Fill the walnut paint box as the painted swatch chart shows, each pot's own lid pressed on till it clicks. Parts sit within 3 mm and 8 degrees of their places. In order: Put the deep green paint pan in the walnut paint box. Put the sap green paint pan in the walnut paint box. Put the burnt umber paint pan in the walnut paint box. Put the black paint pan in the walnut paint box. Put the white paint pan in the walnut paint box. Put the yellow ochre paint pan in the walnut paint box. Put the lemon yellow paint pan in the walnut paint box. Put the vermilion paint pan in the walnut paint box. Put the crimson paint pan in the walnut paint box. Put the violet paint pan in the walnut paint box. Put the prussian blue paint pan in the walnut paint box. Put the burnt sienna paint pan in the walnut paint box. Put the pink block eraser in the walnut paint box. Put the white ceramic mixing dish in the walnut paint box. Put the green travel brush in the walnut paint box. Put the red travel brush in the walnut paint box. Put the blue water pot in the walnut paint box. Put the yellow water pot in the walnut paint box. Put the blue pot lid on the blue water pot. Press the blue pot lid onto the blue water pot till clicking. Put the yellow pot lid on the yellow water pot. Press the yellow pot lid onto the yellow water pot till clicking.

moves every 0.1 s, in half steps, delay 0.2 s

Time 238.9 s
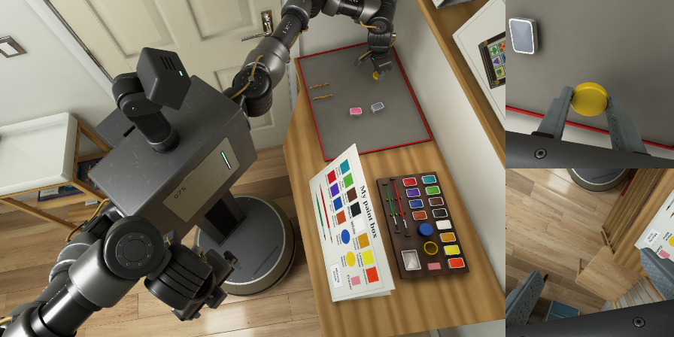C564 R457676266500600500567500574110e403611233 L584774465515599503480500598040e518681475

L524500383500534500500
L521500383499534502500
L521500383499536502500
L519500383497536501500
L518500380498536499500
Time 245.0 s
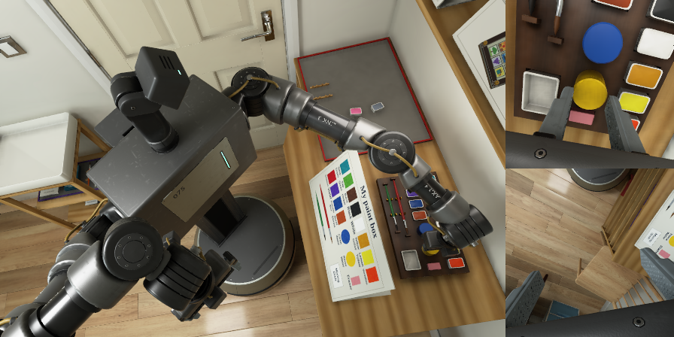C564 R457676266500600500567500574110e403610232 L599778303500600500600500507037e556690343

L498498499500500500494
hold
L500498500500500500494
hold
L500500500500500500497
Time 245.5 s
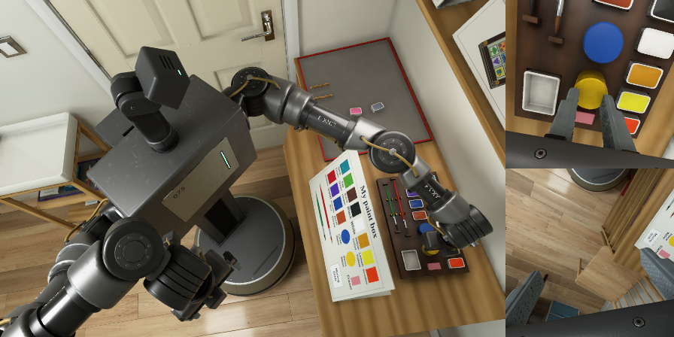C564 R457676266500600500567500574110e403610232 L599778303500600500600500507020e556690343

L499502502
L499506502
L500512500
L500516500
L500516500
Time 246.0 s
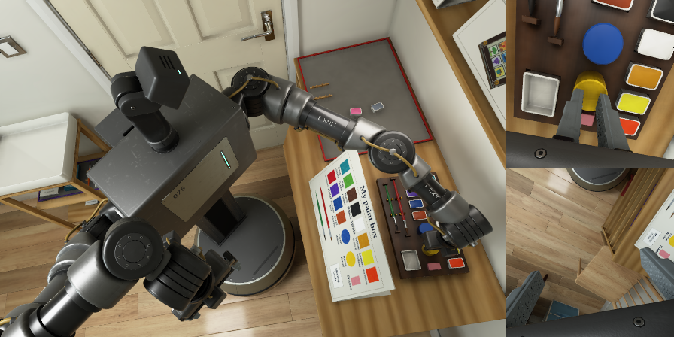C564 R457676266500600500567500574110e403610232 L599779303500600500600500507017e556690343

L500516500
L500524500
L500530500e496512498
L500532500e498514499
L500534500e496516498
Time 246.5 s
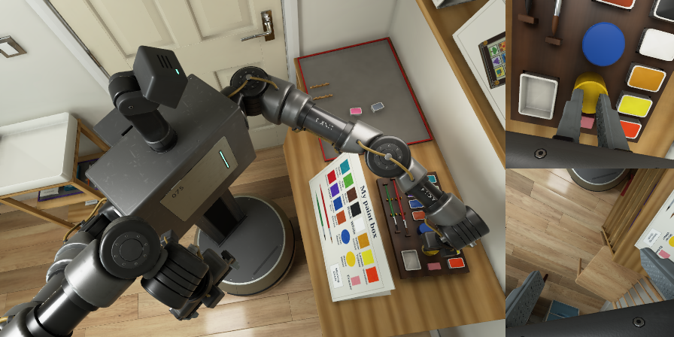C564 R456675266501600500567500574110e403610232 L599780303500600500600500507017e555693342

Le495520497
hold
hold
L500512500
L500490500502502501540
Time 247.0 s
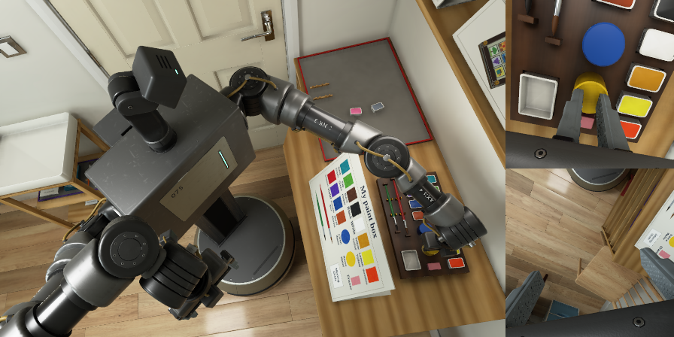C564 R456675266501600500567499574110e403611232 L599780303500600500600500508017e555692341

L500458500500500500540
L500428500500500500540
L496418503498500499534
L496428500
L500448500e504458511
